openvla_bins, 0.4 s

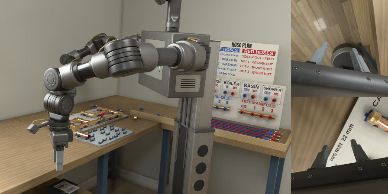R -489 62 1894, -6 98 20, 99 3 14, 56. L -296 223 1034, -7 98 20, -40 -22 89, 60. Base. Camera 542, 7 -98 -20

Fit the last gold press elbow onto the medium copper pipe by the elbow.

115 115 192 133 74 117 131 128 128 128 128 128 128 140 128 128 128
